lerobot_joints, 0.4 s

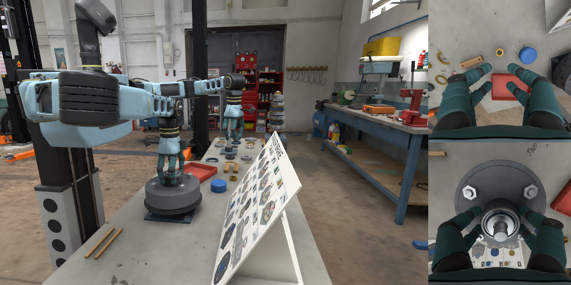R joints 94 37 -100 126 88 -82 0, 342 -78 965, 0 0 -100, 1 100 0, 59, tips 19 -37 131, 19 38 131, -19 39 131, -19 -38 131. L joints 92 41 -85 89 91 -96 115, 523 194 1040, 0 0 -100, -37 -93 0, 25, tips 19 21 131, 19 -21 131, -19 -21 132, -19 20 131. Torso joints 731. Base. Camera 584 -749 1258, -15 96 -25, 99 15 -1
{"right_j1.pos": 94.3, "right_j2.pos": 37.0, "right_j3.pos": -100.5, "right_j4.pos": 126.3, "right_j5.pos": 87.9, "right_j6.pos": -81.6, "right_j7.pos": -0.2, "right_grip.pos": 53, "right_thumb_x.pos": 18.6, "right_thumb_y.pos": -37.5, "right_thumb_z.pos": 131.2, "right_index_x.pos": 18.6, "right_index_y.pos": 38.2, "right_index_z.pos": 131.3, "right_middle_x.pos": -18.6, "right_middle_y.pos": 39.1, "right_middle_z.pos": 131.3, "right_ring_x.pos": -18.6, "right_ring_y.pos": -37.8, "right_ring_z.pos": 131.3, "left_j1.pos": 91.9, "left_j2.pos": 41.4, "left_j3.pos": -85.2, "left_j4.pos": 88.5, "left_j5.pos": 91.2, "left_j6.pos": -96.0, "left_j7.pos": 115.2, "left_grip.pos": 22, "left_thumb_x.pos": 18.8, "left_thumb_y.pos": 20.7, "left_thumb_z.pos": 131.4, "left_index_x.pos": 18.6, "left_index_y.pos": -20.6, "left_index_z.pos": 131.5, "left_middle_x.pos": -18.6, "left_middle_y.pos": -20.5, "left_middle_z.pos": 131.5, "left_ring_x.pos": -18.6, "left_ring_y.pos": 20.3, "left_ring_z.pos": 131.4, "t1.pos": 730.9, "forward.pos": 0.0, "left.pos": 0.0, "turn_left.pos": 0.0}

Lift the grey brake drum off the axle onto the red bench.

{"right_j1.pos": 94.1, "right_j2.pos": 37.0, "right_j3.pos": -100.6, "right_j4.pos": 126.3, "right_j5.pos": 87.6, "right_j6.pos": -81.4, "right_j7.pos": -0.2, "right_grip.pos": 30, "right_thumb_x.pos": 18.6, "right_thumb_y.pos": -20.3, "right_thumb_z.pos": 128.3, "right_index_x.pos": 18.6, "right_index_y.pos": 14.7, "right_index_z.pos": 126.6, "right_middle_x.pos": -18.6, "right_middle_y.pos": 15.7, "right_middle_z.pos": 126.9, "right_ring_x.pos": -18.6, "right_ring_y.pos": -14.1, "right_ring_z.pos": 126.4, "left_j1.pos": 91.9, "left_j2.pos": 41.4, "left_j3.pos": -85.2, "left_j4.pos": 88.5, "left_j5.pos": 91.2, "left_j6.pos": -96.1, "left_j7.pos": 115.2, "left_grip.pos": 22, "left_thumb_x.pos": 18.8, "left_thumb_y.pos": 20.6, "left_thumb_z.pos": 131.6, "left_index_x.pos": 18.6, "left_index_y.pos": -20.5, "left_index_z.pos": 131.6, "left_middle_x.pos": -18.6, "left_middle_y.pos": -20.2, "left_middle_z.pos": 131.5, "left_ring_x.pos": -18.6, "left_ring_y.pos": 20.4, "left_ring_z.pos": 131.5, "t1.pos": 730.8, "forward.pos": 0.0, "left.pos": 0.0, "turn_left.pos": 0.0}
